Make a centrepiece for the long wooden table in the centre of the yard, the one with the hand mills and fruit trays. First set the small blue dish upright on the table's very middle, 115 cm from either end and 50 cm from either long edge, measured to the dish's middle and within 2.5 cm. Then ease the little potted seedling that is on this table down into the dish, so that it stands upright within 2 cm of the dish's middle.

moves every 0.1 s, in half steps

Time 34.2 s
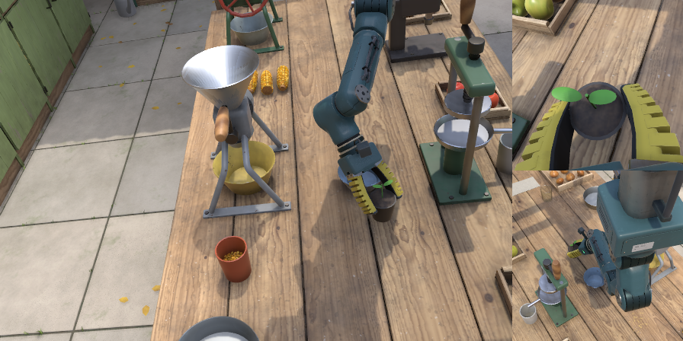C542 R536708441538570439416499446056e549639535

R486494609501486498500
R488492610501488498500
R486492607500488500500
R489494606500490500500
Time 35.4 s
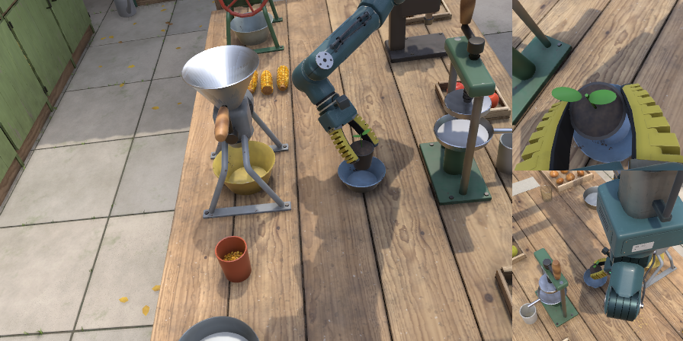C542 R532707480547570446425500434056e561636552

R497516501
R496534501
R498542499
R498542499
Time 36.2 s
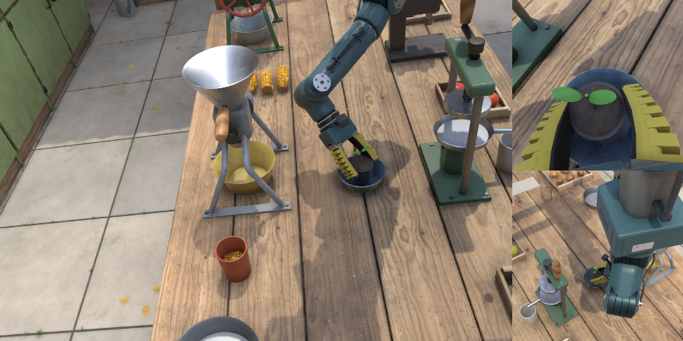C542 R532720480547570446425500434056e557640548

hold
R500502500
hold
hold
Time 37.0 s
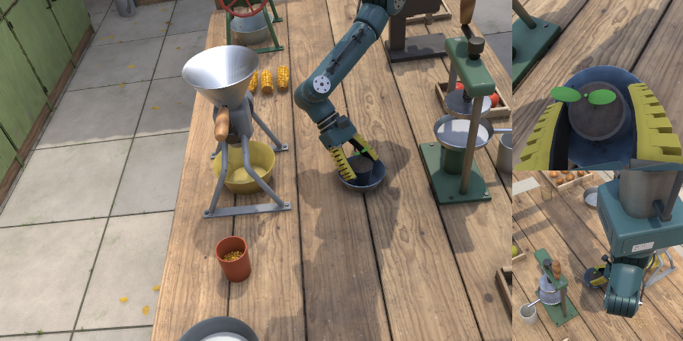C542 R532721480547570446425500434065e557640548

R497494503
R492486510
R486476517
R480468523
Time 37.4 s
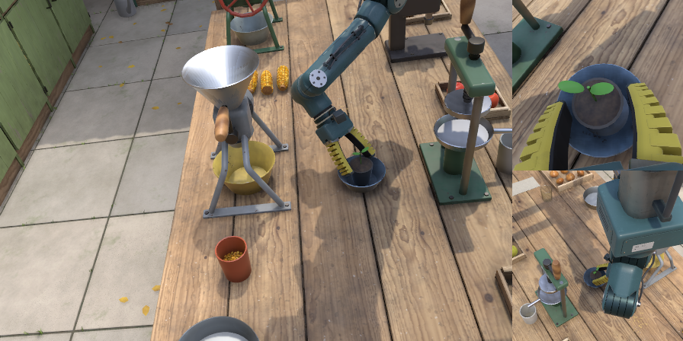C542 R529717483547570446425500434065e558639549

R477458526500500500511
R474444527
R477436526500498500525
R482430522
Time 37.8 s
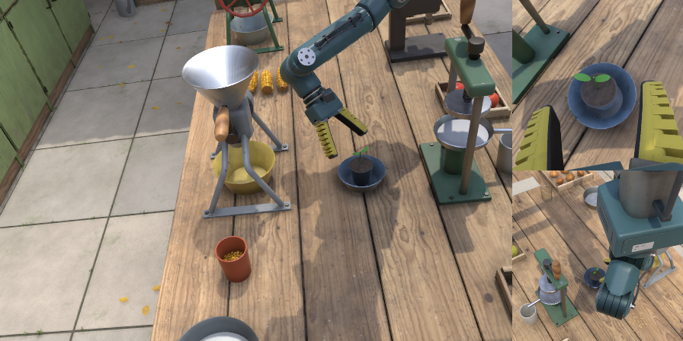C542 R524704489547570446425499434091e561636549

R487436515501500498505
R493452508
R497470503
hold
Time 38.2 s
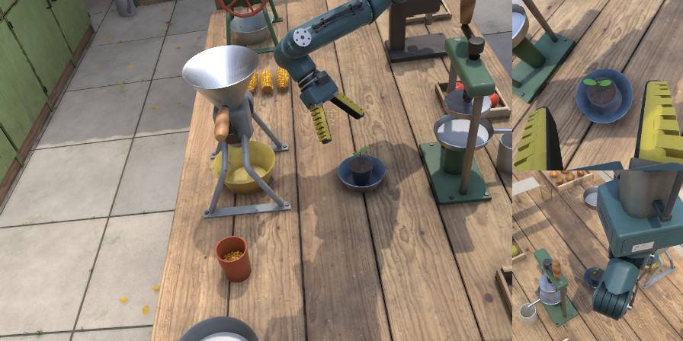C542 R523695490547570446425500434092e563633550

hold
R500500500
hold
hold
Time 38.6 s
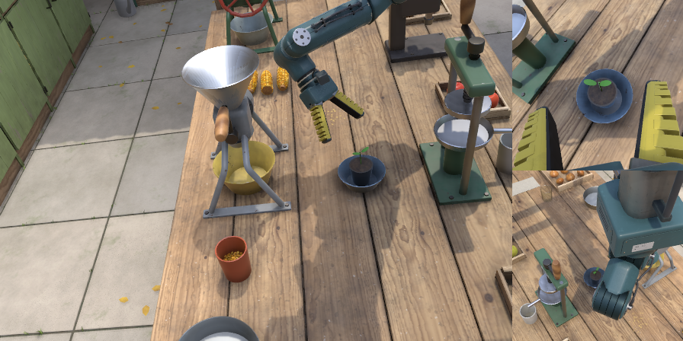C542 R523695490547570446425500434092e563633550

hold
hold
hold
hold
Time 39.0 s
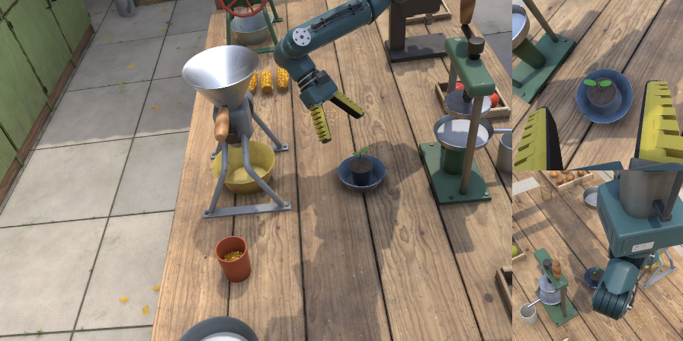C542 R523695490547570446425500434092e563633550

done
